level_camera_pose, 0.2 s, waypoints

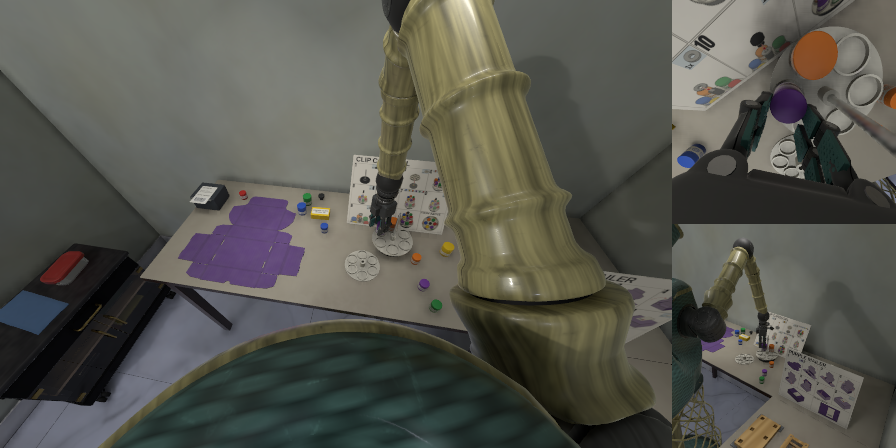R 174 691 583, 0 100 0, 51 0 -86, 41. Base. Camera 780, 0 76 65, 100 0 0
R543673396500600500551500414041 B500500500

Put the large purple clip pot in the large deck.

R543673396500600500551500414056
